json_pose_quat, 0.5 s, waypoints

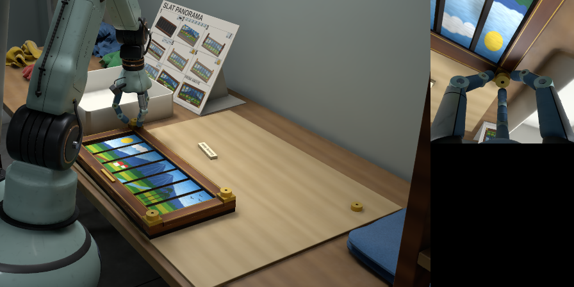R 319 316 869, 0 1 -100, 2 100 1, 34, tips 0 -25 147, 22 13 146, -22 13 147. Base. Camera -397 -1140 1561, 51 75 -43, 83 -55 2
{"arm": {"position": [0.319, 0.316, 0.869], "rotation": [0.001, -0.009, -1.000, -0.003], "gripper": 0.034, "thumb": [0.000, -0.025, 0.147], "index": [0.022, 0.013, 0.146], "middle": [-0.022, 0.013, 0.147]}, "base": [0.000, 0.000, 0.000]}

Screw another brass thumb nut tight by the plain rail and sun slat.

{"arm": {"position": [0.319, 0.316, 0.868], "rotation": [-0.001, 0.557, -0.831, -0.004], "thumb": [0.000, -0.024, 0.146], "index": [0.021, 0.013, 0.146]}, "base": [0.000, -0.001, 0.000]}
